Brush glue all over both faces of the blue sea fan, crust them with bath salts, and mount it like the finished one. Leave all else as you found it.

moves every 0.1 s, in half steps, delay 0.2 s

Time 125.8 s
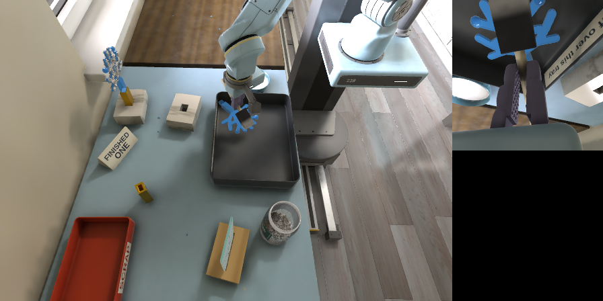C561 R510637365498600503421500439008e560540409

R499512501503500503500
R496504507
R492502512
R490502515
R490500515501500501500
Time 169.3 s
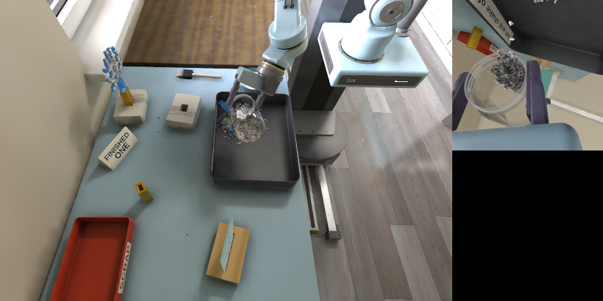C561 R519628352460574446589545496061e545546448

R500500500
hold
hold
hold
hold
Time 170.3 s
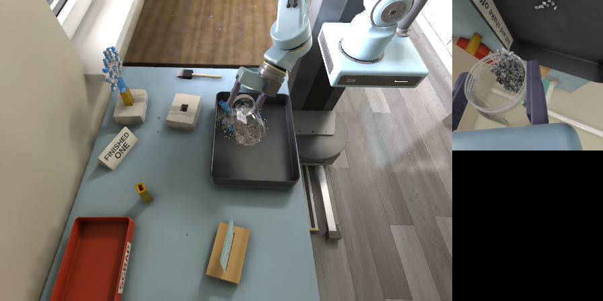C561 R519627352460578452589546500061e548542443

R490498494
R482498490497500500500
R478498489494500500500
R474498487493500499500
R474498487493500499500
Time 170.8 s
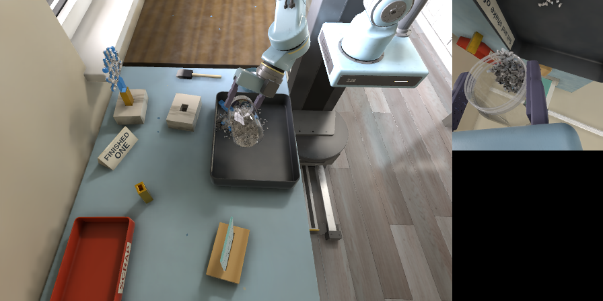C561 R516627350460577451589546500061e547544443

R481498488494500500500
R488498492
R493498496
R497498500
hold
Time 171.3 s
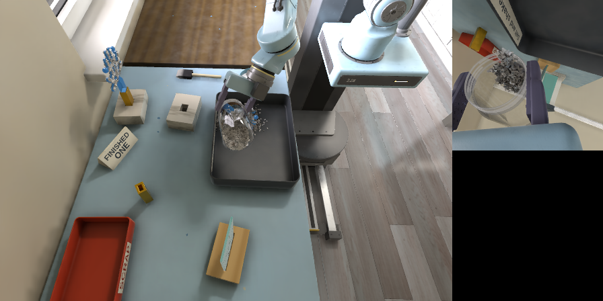C561 R512627347460575447589546498061e545546442

hold
R500498500493500499500
R500498500487500499500
R499500501479500497500
R501498501471500496500
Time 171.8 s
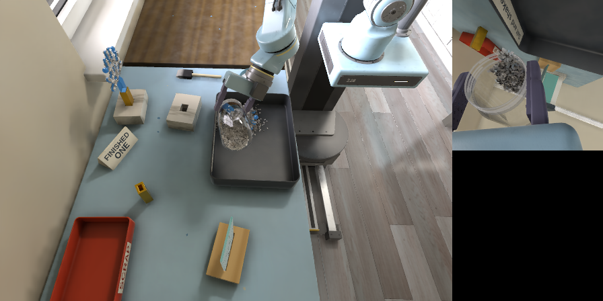C561 R511627347460574446589545497061e544547443

R500498503470500497500
R501496501473500497500
R507498498483500498500
R511498497491500498500
R518498495496500499500
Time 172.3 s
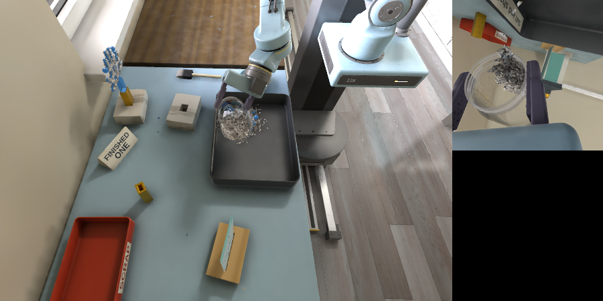C561 R511626347462560430590540486061e535563458

R521500495
R522500496
R524500497
R523500499
R523500502
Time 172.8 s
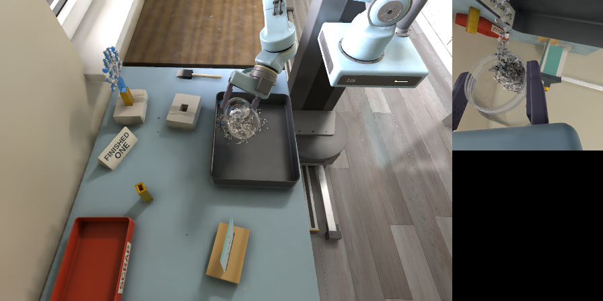C561 R517626346462559428591539485061e535564458

R524500503
R522498506
R520498507
R519498512497500500500
R518500516
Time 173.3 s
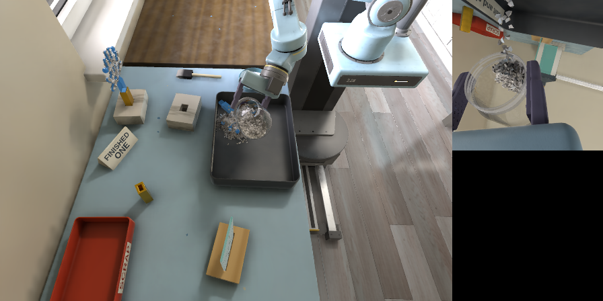C561 R523626347462559428591540485061e535564459

R517500517
R516500515
R518500513
R515500513504500501500
R513500512510500501500
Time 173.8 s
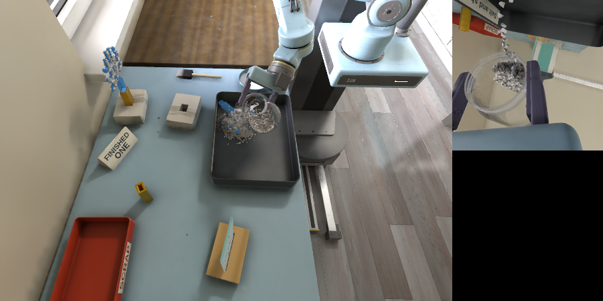C561 R528626351462558428591539485061e535565463

R509500505519500503500
R503500500527500503500
R500498497531500504500
R500498500530500505500
R500498500523500504500
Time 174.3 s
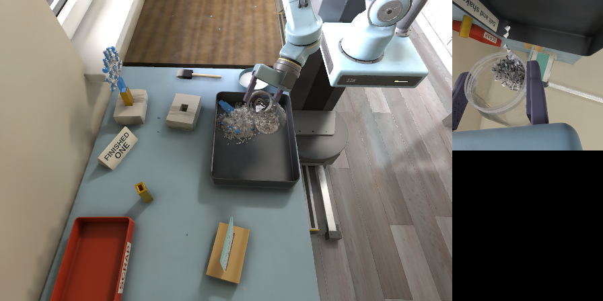C561 R530626353461568438590543491061e542550454

R500498500516500501500
R500498500507500501500
R500498500
R500498500500500500500
hold
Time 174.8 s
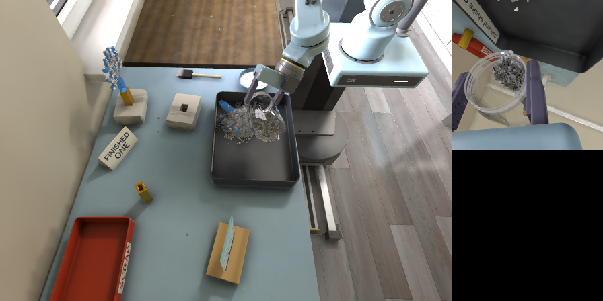C561 R530626353459576450589546499061e547543447

hold
hold
R500500500
hold
hold
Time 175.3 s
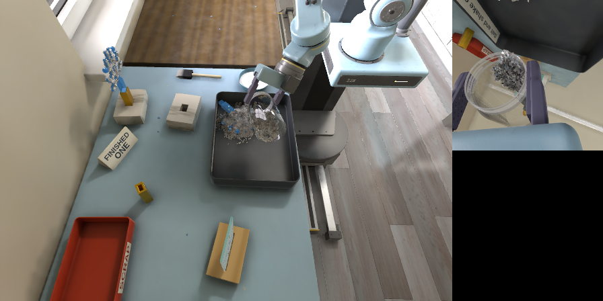C561 R530626353460576450589546499061e547542447

R500498500504496501500
R501496501511490502500
R501494501522484506500
R500492503530478508500
R502488504538472512500
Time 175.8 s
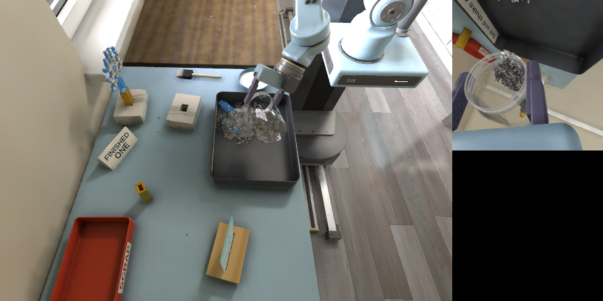C561 R530626353461578451588547504061e549541446

R500486506541470515500
R500484506544468517500e528480466
R500484503544466520500
R500482492541464523500
R500482479538464526500
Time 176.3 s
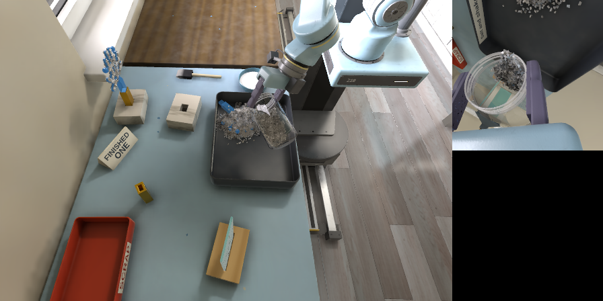C561 R530622354460588474574548547061e560531433

R499480459539464529500
R498478439539466532500
R498476421536466535500e525512412
R496474411532466536500e525520415
R496474403528464538500e530524412
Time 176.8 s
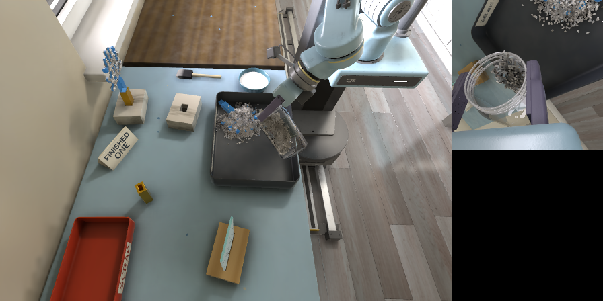C561 R530617343443582490541539583061e567531414

R497474398526464540500e533526414
R497478398524464543500e532530419
R495482397520464544500e532536422
R494490396518464546500e530542425
R494498398515464546500e524548428
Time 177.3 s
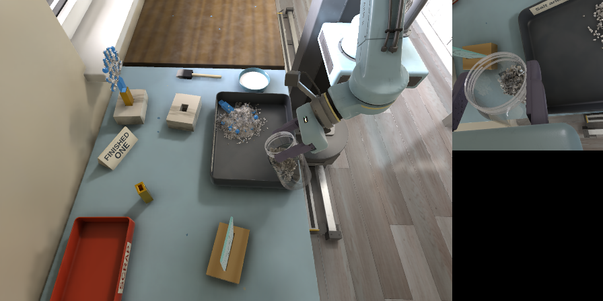C561 R529610317420558485499523597061e576539391

R494512404512466543500e519554434
R495524415509470538500e512560441
R496536435506476529500
R497544455503484521500
R497546476501490511500
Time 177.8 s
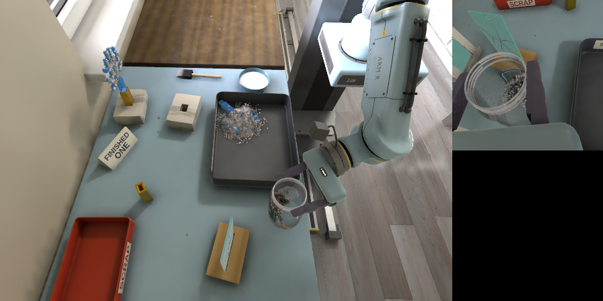C561 R528612292410528466466503594061e581553374

R498544493
R499536501
R500526500
R500514500
R500506500
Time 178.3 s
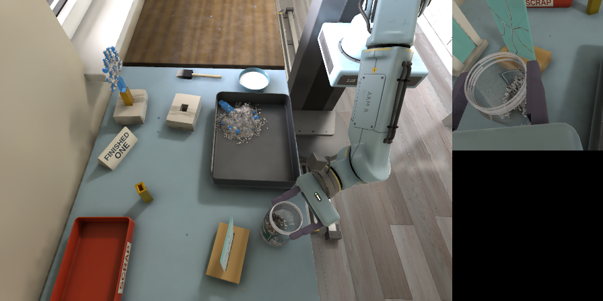C561 R528623287411521461460500592061e581561369

hold
hold
hold
hold
hold
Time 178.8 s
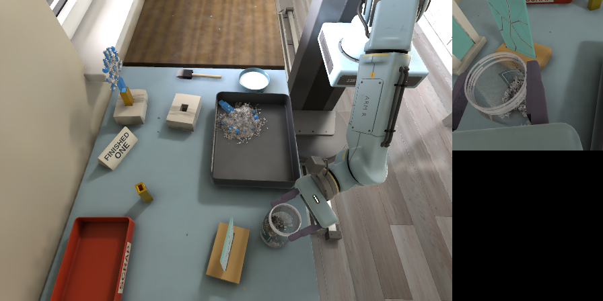C561 R528625287411522461460500592061e581562369

hold
hold
hold
hold
hold
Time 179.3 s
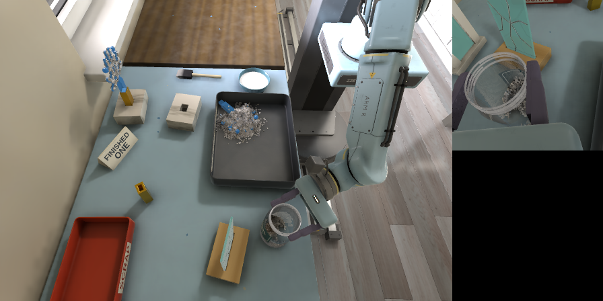C561 R528625287411522461460500592061e581562369

R499500501
R500500503500500500511
R499500504
hold
R497500503
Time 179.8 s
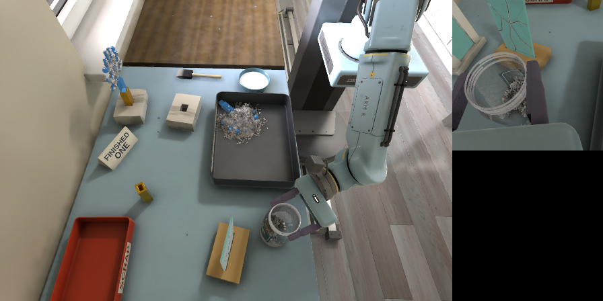C561 R528625287411522461460500592066e581561369

R499498504
R506494505
R513490506
R525484508e506480508
R531478514
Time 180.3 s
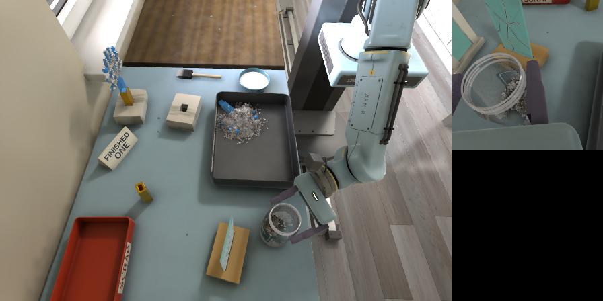C561 R528624289411521461460500592072e581560370

R529478512
R522486509
R512488505
R509482505
R512472505501502499500
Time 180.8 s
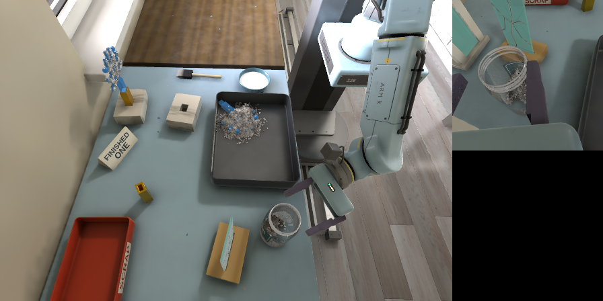C561 R535619292411521461460500592072e584553372

R515464508501504496490
R512464516503514487500
R507470528504526477468
R496484537505540464500e491486516
R489500546506550454472e479502511
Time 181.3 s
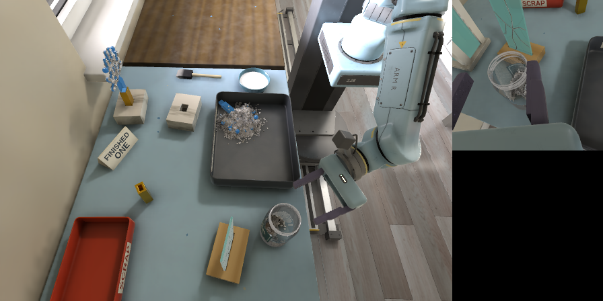C561 R538611295410528468467501594060e587546376

R483514549503558449500e475516504
R485518550498562448500e472526499
R485518550493566448500e466530499
R486518549487566454500
R489514546483564458500
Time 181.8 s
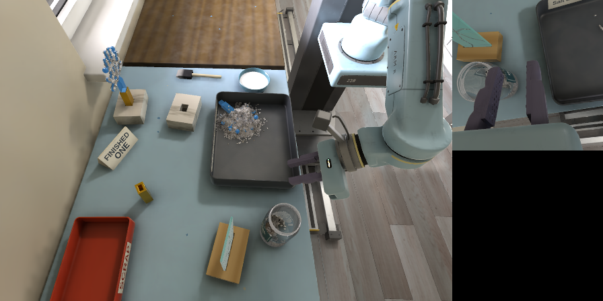C561 R535612306423563507512503599027e582549377

R487514545481564464500
R484514545480564471500
R486514543479566476500
R484512542479564481500e451508537
R484512539479564487500e451506542
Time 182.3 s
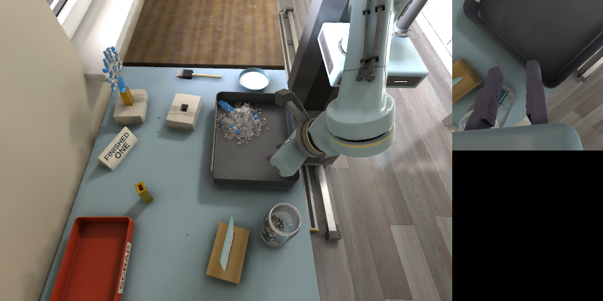C561 R531616319465589530568502573027e571555380

R483514541483566493500
R484512539484564494500
R481512539487564497500
R480512541490566499500
R481512539492566500500
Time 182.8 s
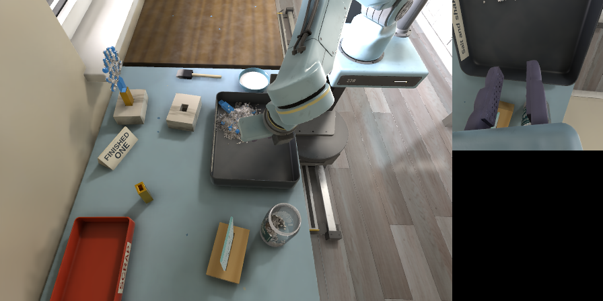C561 R527620330494597525598501520027e560555391

R480512541494566500500e471496544
R480512541497566500500e474500541
R478512540499564499500
R480512541500564500500
R478512540501566499500
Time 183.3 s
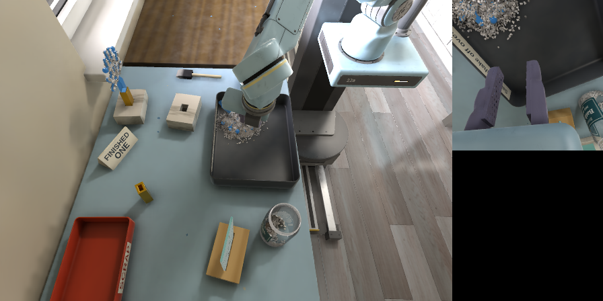C561 R521623341508598517591500459027e553554402

R481514539501566499500
R480516541503566497500
R480514541503566497500e481500539
R478514540501564499500
R478514537500564497500
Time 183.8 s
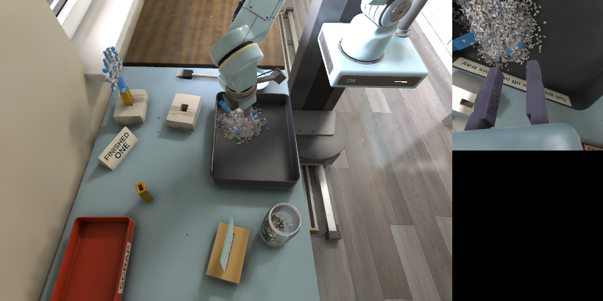C561 R515627351518598510550500413027e549553412

R478514540500566497500
R477514538501566499500
R478514540501566501500
R477514538500566503500e498488538
R475514540502564504500e499488537
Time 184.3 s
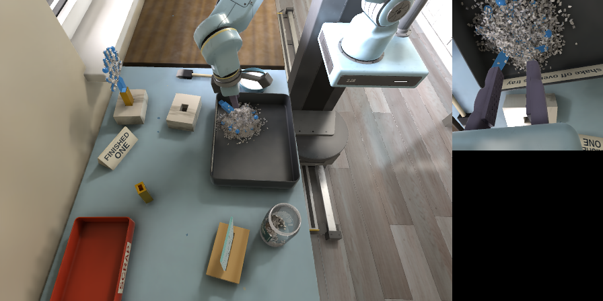C561 R509631362523597498490500401027e545551422

R477518538503560503500
R481522531503552503500
R484524524502540504500
R490524518502528504500
R495520512501516501500
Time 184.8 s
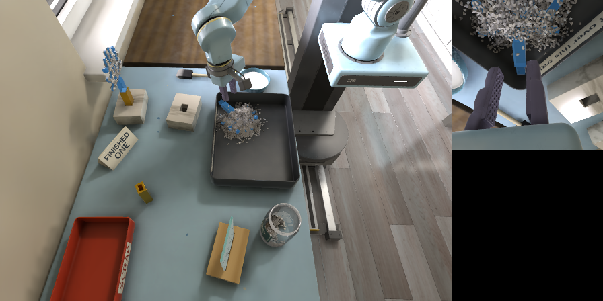C561 R502636372515598488434500425027e545548430

R497516503
R500510500
R500504500500500500500
hold
hold
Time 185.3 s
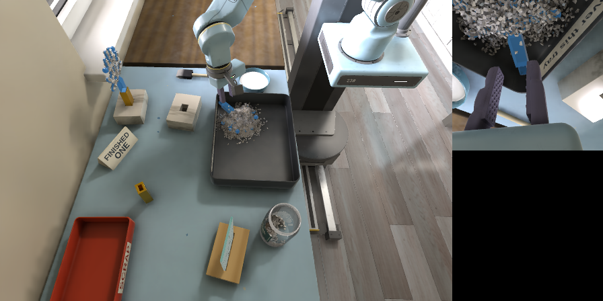C561 R501640374512598487427500432027e545549430

R499508501500498500500
R497518503500496500500
R498528506500496500500
R498534506500496500500
R498534506500496500500
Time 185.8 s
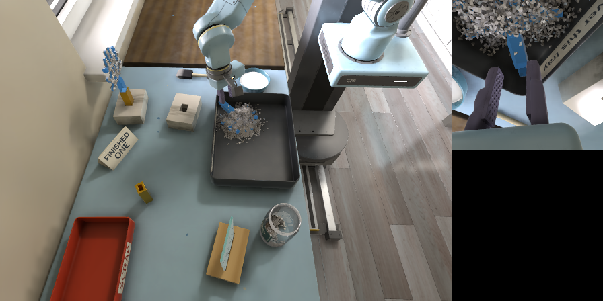C561 R501643375513598487428500430027e544551430

R499530504500496500496
R500526506
R500528506e491514508
R499528504
R500528503496500502493
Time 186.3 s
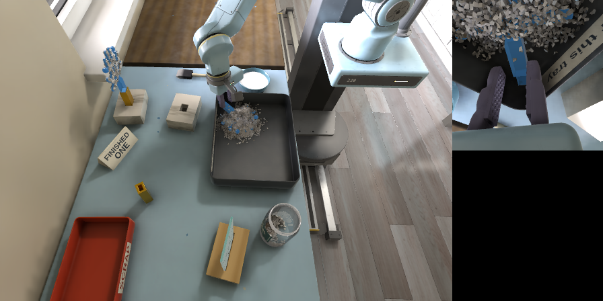C561 R501648376514598488430501429024e542553429

hold
hold
hold
hold
hold
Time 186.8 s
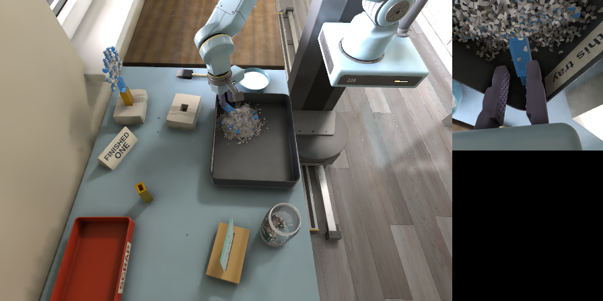C561 R502648377514598489429502429020e542553430

R496520499496498502508
R496514499496498502510
R496504496497500503500
R500498497499500504500
R505498497502504507500
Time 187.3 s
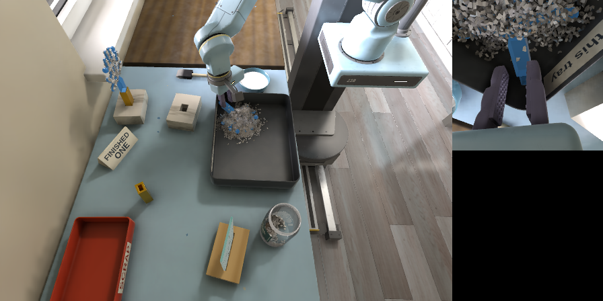C561 R501648376513598489430502429025e542553429

R507502493505506510500
R505510488505506507500
R504518490502504504494
R505524494
R505526497500500500494
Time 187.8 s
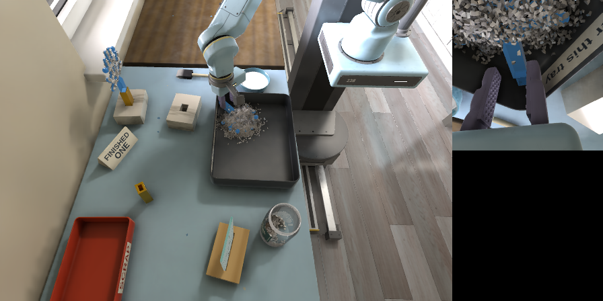C561 R501648375508599492427500432031e545551426

R502510504
R502502504
R501500501
hold
hold
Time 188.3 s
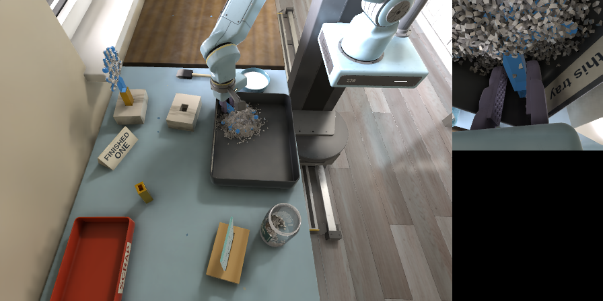C561 R502652374508599493427501432023e544552425

R500500500499500501494
hold
hold
hold
hold
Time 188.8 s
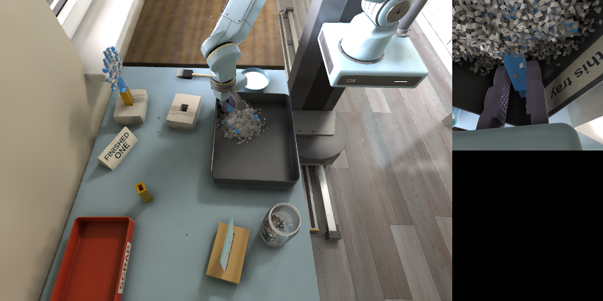C561 R502652374507599492427499432018e544552425

hold
hold
hold
hold
hold
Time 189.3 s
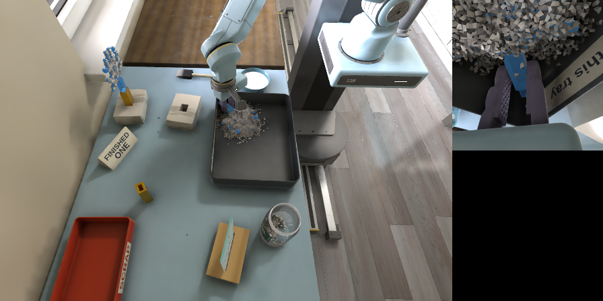C561 R502652374507599492427500432018e544552425

R504498493
R509494484500502500500
R521494465501506501497
R534496447500510500508e514496467
R541498432500514500500e515498459
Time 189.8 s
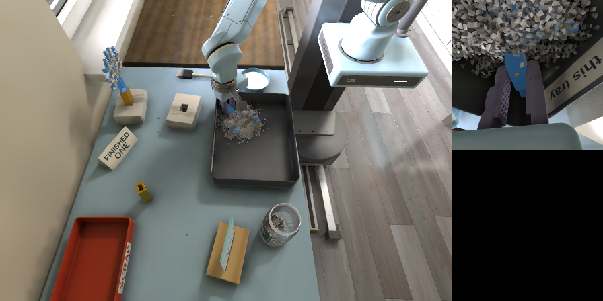C561 R504651372507599492426500433018e545551422

R543498431500514500500
R544498427500514500500
R545500428500516500500
R540502437500514500500
R532504449500510500500
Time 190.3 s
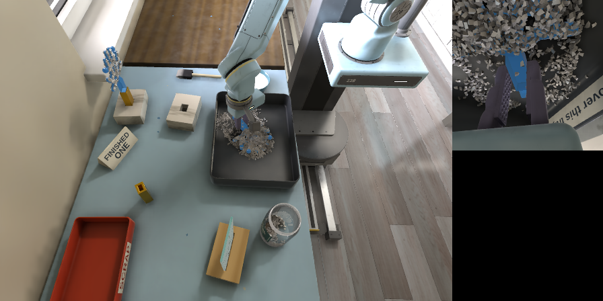C561 R515650354505600492418500443018e551551409

R521506465
R510506482500500500510
R504504493499500499506
hold
R500500500500500500500
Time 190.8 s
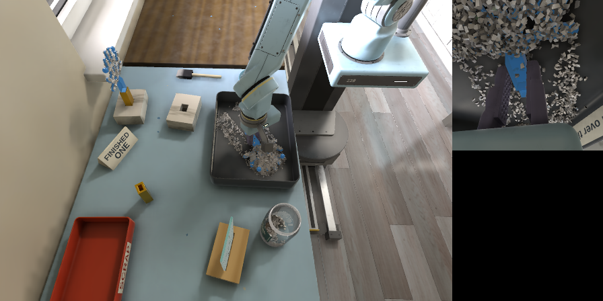C561 R522651344505600492415500448021e554552403

R499500501500500500500
R497500500493500496500
R496500499485500492500
R495500503474500485500
R497500503463500478500e443530586
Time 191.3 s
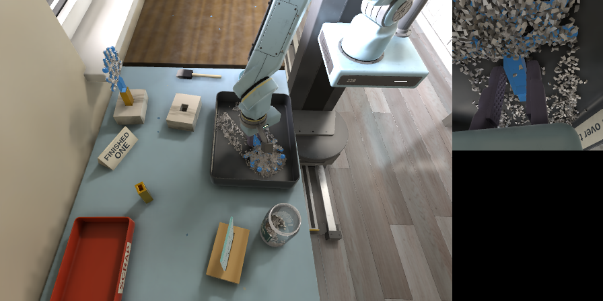C561 R522652343506599489415500448024e553552404

R495500506459500474500
R496498504456500474500
R498498506455500473500
R496496507456500474500
R498496506460500478500
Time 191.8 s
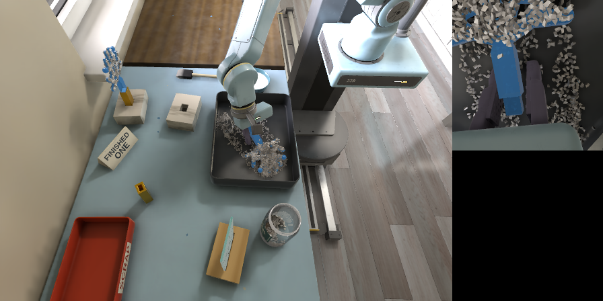C561 R521651344527585456415500448024e536565430

R499496504468500482500
R502500504481500488500
R502502504493500496493
hold
hold
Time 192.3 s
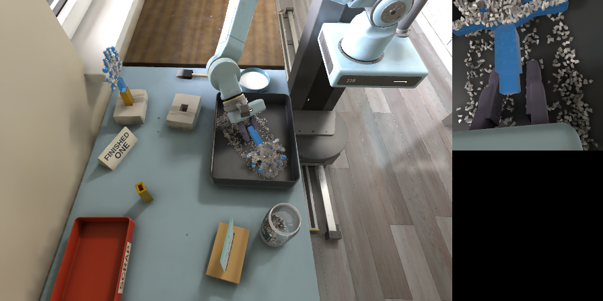C561 R520651346540565435415500448024e530578444

hold
R500498500
R500494500
R497486503504500501500e503488500
R492472512515498508500
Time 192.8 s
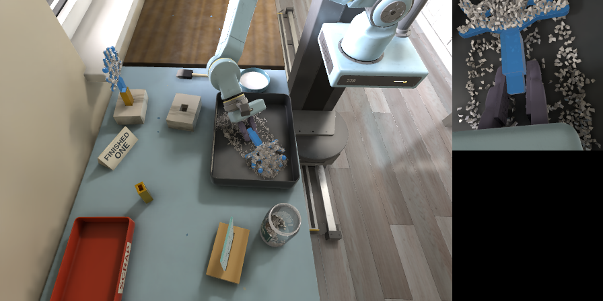C561 R520651346540565435415500448018e530578444

R487460523524496516500
R481452534534496522500
R476448543544496526500
R474446544548494530500
R474448541549494533500
